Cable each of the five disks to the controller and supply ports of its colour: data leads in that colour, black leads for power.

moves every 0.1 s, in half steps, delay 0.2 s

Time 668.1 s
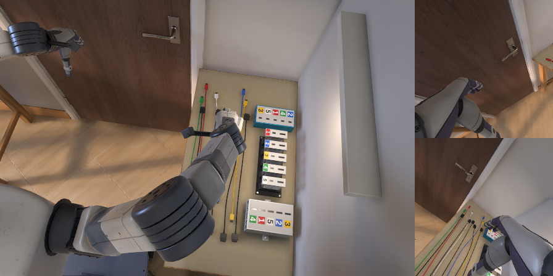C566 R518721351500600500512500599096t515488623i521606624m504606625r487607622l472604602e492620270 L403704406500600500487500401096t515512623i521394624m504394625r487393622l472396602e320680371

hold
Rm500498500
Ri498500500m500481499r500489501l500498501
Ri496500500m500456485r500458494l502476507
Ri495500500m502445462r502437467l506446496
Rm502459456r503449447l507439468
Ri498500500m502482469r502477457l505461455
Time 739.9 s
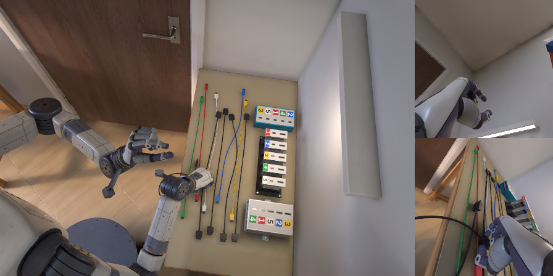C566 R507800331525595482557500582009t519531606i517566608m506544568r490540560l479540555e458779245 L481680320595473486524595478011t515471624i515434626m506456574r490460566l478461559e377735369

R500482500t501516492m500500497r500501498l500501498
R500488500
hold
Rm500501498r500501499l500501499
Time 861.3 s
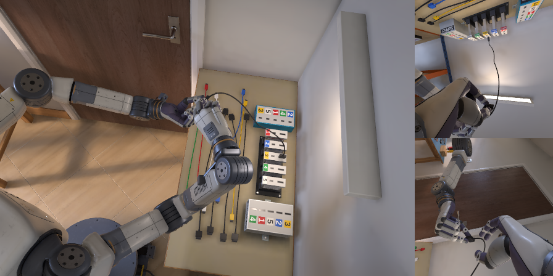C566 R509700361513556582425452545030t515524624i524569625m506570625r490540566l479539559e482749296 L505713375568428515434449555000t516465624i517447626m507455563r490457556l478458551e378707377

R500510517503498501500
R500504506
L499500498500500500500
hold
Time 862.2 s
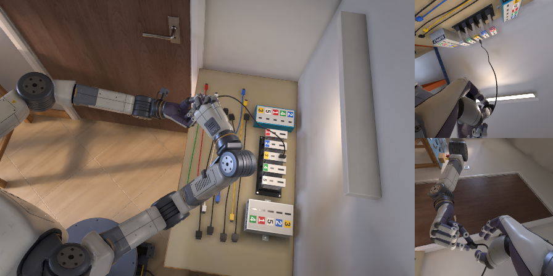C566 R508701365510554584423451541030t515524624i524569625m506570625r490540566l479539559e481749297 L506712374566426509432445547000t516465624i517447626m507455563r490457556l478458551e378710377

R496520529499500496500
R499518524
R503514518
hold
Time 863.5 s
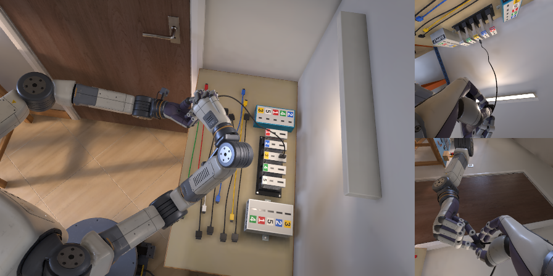C566 R508706372512555583422453541020t515529624i524564625m506564625r490540566l479539559e479750298 L506712374566426509432445547000t516465624i516448626m507455563r490457556l478458551e378710377

Rt499494502i500498501m500497501r500500501l500500501
Ri500497501m500497501
Ri500496500m500497501
Ri500494499m500496500
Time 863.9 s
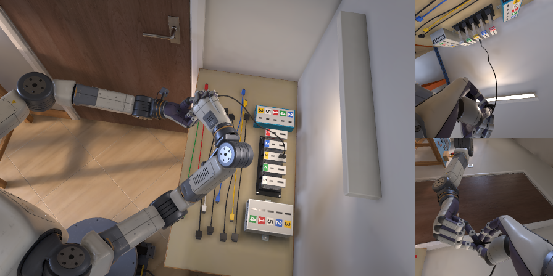C566 R508706372511555583422453541012t515533624i523561626m506559625r490540565l478539559e479750298 L506712374566426509432445547000t517465624i516448626m507455563r490457556l478458551e378710377

Ri500493499m500495500 L500498500
Ri500493499m500495500
Ri500493499m500495500
Rt501505499i499495499m500499499
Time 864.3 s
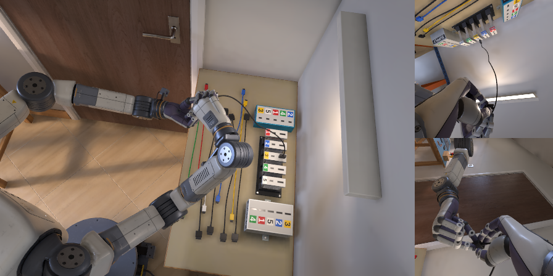C566 R508706372511554583422453541013t515529625i524558626m506554625r490540566l478539559e479750298 L507712374566426509432445547000t517464624i516447626m507455563r490457556l478458551e378710377

Rt502515496i498492497m500495497r500500498l501500499
Rt503523492i497488495m499491494r500500497l501500497
Rt503525490i496485493m499488493
Rt502523491r500500497l501500497 Lt501477490
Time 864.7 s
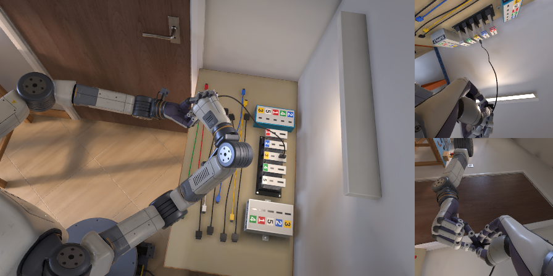C566 R507706372511554583422453541006t515534624i524557626m507553625r490540565l479539559e479750298 L507712374566426509432444547000t517464624i516447626m507455563r490457556l478458551e378710377

Rm498486492r500500497l501501497
Ri498487495
Rt502523491r500500497l500500498
Rl500500498
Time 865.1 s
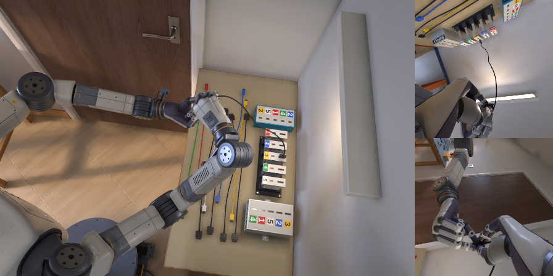C566 R508706372511554583422453541003t516535623i523554625m509552625r490540561l479540555e479750298 L507712374566426509432444547000t518464624i516447626m507455563r490457556l478458551e378710377

Ri497489495r500501497l500500498
hold
Lt500482493i504522490
Rm496486492r500501499l500501499 Lt500494498i501508497
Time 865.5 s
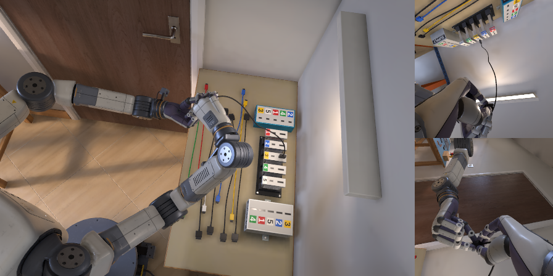C566 R508706372511554583422453541003t516535623i524554625m509552625r490541558l479540552e479750298 L506712374566426509432445547000t517464624i516446626m507455563r490457556l478458551e378710377

Lt500501500i500499500
Lt500503500i500497500
Rr499501499l500501499 Lt500505500i500496500
Lt499510500i499489498m500500502r500502504l500500503
Lt497511501i498489498m500501507l500501503
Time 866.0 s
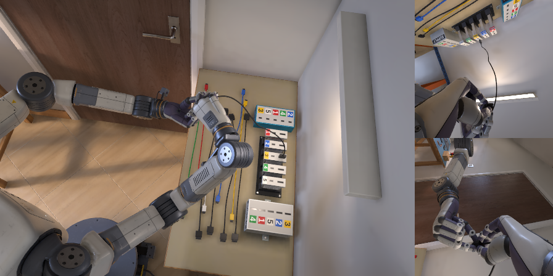C566 R508706372511555583422453541003t515535624i524554625m506552625r490542557l479541551e479750298 L506712374566426509431445547002t518465624i516443626m507455563r490457556l478458551e378710377

Li499494499m500501505r500502507l501502506
R501498497 L500502500t499499500m500503505r500500504
R509492486501504497500 L498504501t499496500i500502501m500501504r500500502l500500503
R519486471503508492500i497490496r500501499 L496506500t500495500r500500502l500500502
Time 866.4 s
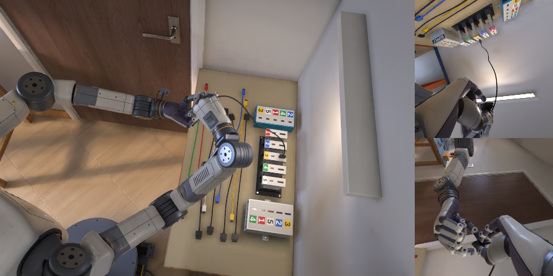C566 R508706372512555583422453542003t515535624i524554625m506552625r490542556l478542551e479750298 L506712374566426509431445547017t515476624i515433625m507456569r490459561l479460556e378710377

R535488458507516484500 L493508498
R550496453511524479500 L490510497m500499502r500500502
R564504449514532471500 L489512498r500500502l500500501
R570512449515538466500e492538458 L489514498
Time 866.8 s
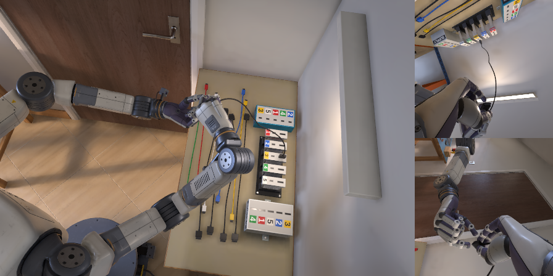C566 R513704366522551583422458546003t515535624i523554625m506552625r490543556l478542551e481752293 L505713374566426509432445547010t515471624i515435626m507457572r490459564l478460559e377711378

R577518451516542464500e482544460 L487516499m499499501r500501501
R578522452516542464500t501524491e474546461 L487516499
R580528452514544464500e468546461 L487514499l501501500
R580534452509546469500e463544465 L487514499
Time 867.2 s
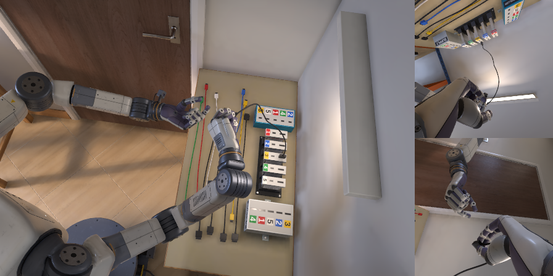C566 R529706355553533578428470562003t515535624i523554625m506552625r490543556l478542551e478760285 L503716374566426509432445547011t515471624i515435626m506456574r490460566l478460559e375713379

R577546451501550476500e465540471 L486516497
R572554448492550484500e467534476 L486516497
R566560449483552496500e471524486 L487514499
R560562451477550507500e478514498 L487514499
